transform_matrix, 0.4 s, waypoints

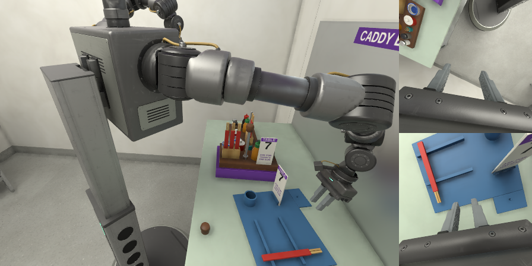R 414 -559 954, -27 19 -94, 63 78 -3, 25. L 409 238 1280, 0 0 -100, -86 51 0, 60. Base. Camera -193 -616 1507, 57 64 -51, 75 -67 0
right matrix: -0.727 0.630 -0.272 0.414 0.602 0.776 0.189 -0.559 0.330 -0.027 -0.943 0.954; gripper: 0.025
left matrix: -0.506 -0.862 0.001 0.409 -0.862 0.506 -0.003 0.238 0.003 -0.002 -1.000 1.280; gripper: 0.060
base: 0.000 0.000 0.000

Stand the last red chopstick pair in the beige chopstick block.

right matrix: -0.741 0.575 -0.347 0.330 0.521 0.818 0.245 -0.627 0.424 0.001 -0.906 0.873
left matrix: -0.507 -0.862 0.000 0.409 -0.862 0.507 -0.003 0.238 0.002 -0.002 -1.000 1.280
